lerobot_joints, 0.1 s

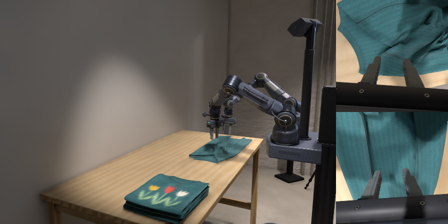R joints 21 51 33 95 -59 55 -46, 509 -189 110, 4 0 -100, 100 -1 4, 39. L joints 7 55 34 89 -55 62 29, 511 86 135, 0 0 -100, -37 -93 0, 41. Torso joints 584. Base. Camera -111 1884 604, 47 -87 -16, -88 -48 0
{"right_j1.pos": 21.1, "right_j2.pos": 50.5, "right_j3.pos": 32.8, "right_j4.pos": 95.4, "right_j5.pos": -59.0, "right_j6.pos": 55.3, "right_j7.pos": -46.5, "right_grip.pos": 35, "left_j1.pos": 7.5, "left_j2.pos": 55.3, "left_j3.pos": 33.9, "left_j4.pos": 89.0, "left_j5.pos": -55.3, "left_j6.pos": 62.5, "left_j7.pos": 29.3, "left_grip.pos": 37, "t1.pos": 584.5, "forward.pos": 0.0, "left.pos": 0.0, "turn_left.pos": 0.0}

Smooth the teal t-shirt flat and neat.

{"right_j1.pos": 18.1, "right_j2.pos": 51.6, "right_j3.pos": 32.9, "right_j4.pos": 94.7, "right_j5.pos": -57.7, "right_j6.pos": 57.0, "right_j7.pos": -44.5, "right_grip.pos": 35, "left_j1.pos": 8.3, "left_j2.pos": 53.9, "left_j3.pos": 34.2, "left_j4.pos": 89.7, "left_j5.pos": -54.6, "left_j6.pos": 62.9, "left_j7.pos": 28.4, "left_grip.pos": 35, "t1.pos": 584.5, "forward.pos": 0.0, "left.pos": -0.1, "turn_left.pos": 0.0}
